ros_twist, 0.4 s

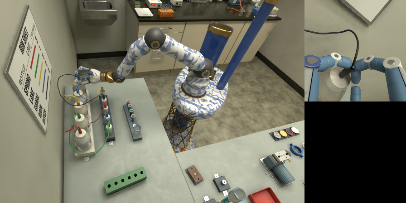R 390 -638 1006, 45 -89 -10, -88 -46 13, 6, tips 0 -15 131, 5 3 130, -10 7 129. Base. Camera 920 17 1706, -64 -20 -74, -43 89 13

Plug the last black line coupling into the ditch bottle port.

twist: {linear: {x: -0.088, y: 0.091, z: 0.042}, angular: {x: 0.12, y: 0.02, z: -0.03}}
gripper: {position: 0.030}
thumb: {thumb_x: 0.000, thumb_y: -0.005, thumb_z: 0.001}
index: {index_x: 0.010, index_y: 0.005, index_z: 0.003}
middle: {middle_x: -0.007, middle_y: 0.004, middle_z: 0.003}
cmd_vel: {linear: {x: 0.000, y: 0.000}, angular: {z: 0.000}}
